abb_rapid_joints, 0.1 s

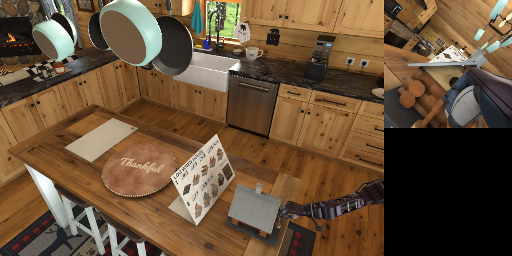R joints 11 19 -26 89 -35 -42 64, 568 -183 1020, 52 -12 -84, 82 -20 54, 0, tips 18 37 68, 13 46 106, 6 36 63, -8 34 55, -19 32 50. Torso joints 914. Base. Camera 928 557 2043, 7 -81 -58, -100 -7 -1
MoveAbsJ [11.2,18.7,-25.5,88.5,-35.5,-42.0,63.8], vmax, fine, tool0;
g_MoveTo 0.0;
Set_thumb [18.0,37.3,67.6];
Set_index [13.5,45.9,106.1];
Set_middle [5.5,36.4,62.6];
Set_ring [-8.4,33.6,55.4];
Set_little [-18.6,32.4,50.4];
Set_torso [914.3];
Set_base [0.0,0.0,0.0];

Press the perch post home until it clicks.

MoveAbsJ [10.6,19.6,-25.8,91.6,-32.8,-44.8,61.6], vmax, fine, tool0;
Set_thumb [18.4,37.5,68.2];
Set_index [15.5,35.3,102.6];
Set_middle [5.5,36.4,62.5];
Set_ring [-8.4,33.6,55.3];
Set_little [-18.4,32.5,50.3];
